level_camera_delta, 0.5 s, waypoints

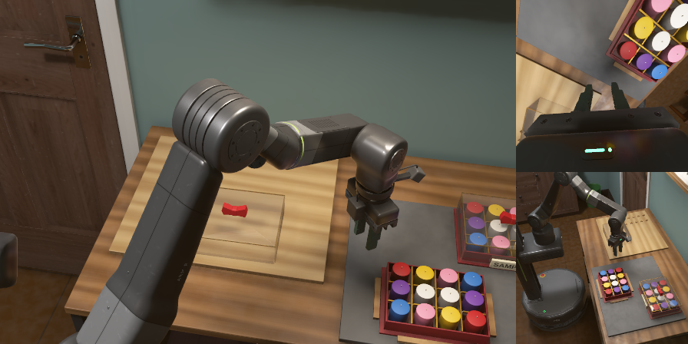R 220 941 824, 0 100 0, 42 0 -91, 35. Base. Camera 1066, 0 68 73, 100 -1 0

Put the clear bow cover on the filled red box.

R387495548500529501499 B500500500
